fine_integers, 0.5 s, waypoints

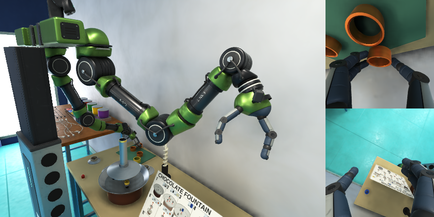R 138 -827 593, -52 -4 -85, -38 91 19, 97, tips 0 -58 146, 12 56 147, -12 56 147. L 654 171 46, 42 -34 -84, 64 77 0, 46, tips 0 31 145, 12 -32 147, -12 -31 147. Base. Camera -315 -952 810, 72 63 -28, 66 -75 2
13820,-82667,59320,5785,-25310,-1039,9686,0,-5764,14571,1151,5642,14691,-1152,5621,14657,65407,17081,4648,8744,24385,-2559,4563,0,3131,14491,1151,-3174,14674,-1152,-3110,14671,0,0,0

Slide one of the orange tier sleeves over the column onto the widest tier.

13803,-82686,59359,5797,-25339,-1060,9691,0,-5862,14561,1151,5695,14693,-1152,5714,14686,65414,17072,5055,8741,24384,-2572,3069,0,1917,14215,1151,-1965,14466,-1152,-2070,14478,-26,-48,-2
